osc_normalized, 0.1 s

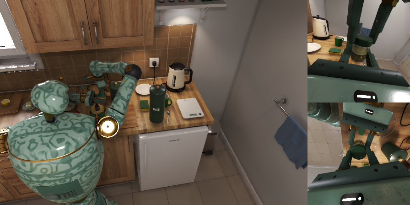R 467 -204 271, 0 -1 -100, 96 28 0, 43. L 465 -215 229, -19 -98 1, -98 19 1, 41. Base. Camera -711 -297 1215, 73 -16 -67, -20 -98 2

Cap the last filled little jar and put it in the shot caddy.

[0.000, 0.000, 0.000, 0.000, 0.000, 0.000, 0.39, 0.000, 0.000, 0.000, 0.000, 0.000, 0.000, 0.98, 0.000, 0.000, 0.000]
